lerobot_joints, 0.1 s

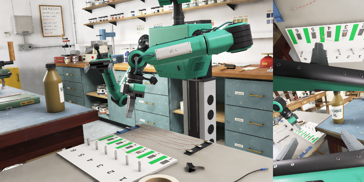R joints 23 19 -16 129 -132 61 -3, 573 -74 259, 66 74 -17, 74 -67 -4, 110. L joints 96 51 -104 95 83 -69 32, 676 306 117, 26 -3 -96, 24 97 4, 0. Torso joints 646. Camera 1261 1104 393, -61 -77 -19, -78 63 -6
{"right_j1.pos": 23.5, "right_j2.pos": 18.9, "right_j3.pos": -15.6, "right_j4.pos": 129.1, "right_j5.pos": -131.8, "right_j6.pos": 61.4, "right_j7.pos": -3.2, "right_grip.pos": 100, "left_j1.pos": 95.8, "left_j2.pos": 50.6, "left_j3.pos": -103.6, "left_j4.pos": 94.7, "left_j5.pos": 82.8, "left_j6.pos": -68.6, "left_j7.pos": 31.8, "left_grip.pos": 0, "t1.pos": 646.4}

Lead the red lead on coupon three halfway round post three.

{"right_j1.pos": 23.6, "right_j2.pos": 18.9, "right_j3.pos": -15.7, "right_j4.pos": 129.0, "right_j5.pos": -131.8, "right_j6.pos": 61.4, "right_j7.pos": -3.2, "right_grip.pos": 100, "left_j1.pos": 98.6, "left_j2.pos": 56.4, "left_j3.pos": -103.0, "left_j4.pos": 95.5, "left_j5.pos": 83.0, "left_j6.pos": -63.6, "left_j7.pos": 15.3, "left_grip.pos": 0, "t1.pos": 645.9}
